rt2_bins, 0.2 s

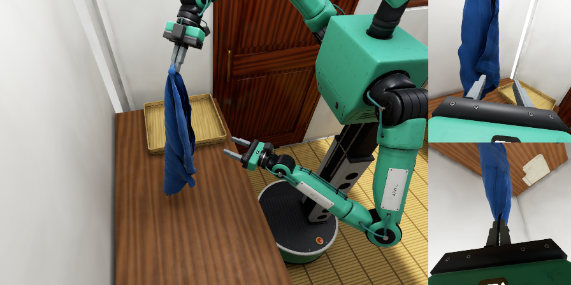R 723 58 1525, 37 55 -75, -83 56 0, 4. L 547 123 1216, 82 -58 0, -58 -82 1, 60. Base. Camera 693 741 1944, -9 -66 -75, -99 12 1

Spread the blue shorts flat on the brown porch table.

0 128 128 128 128 128 128 247 128 128 128 128 128 128 115 128 128 128
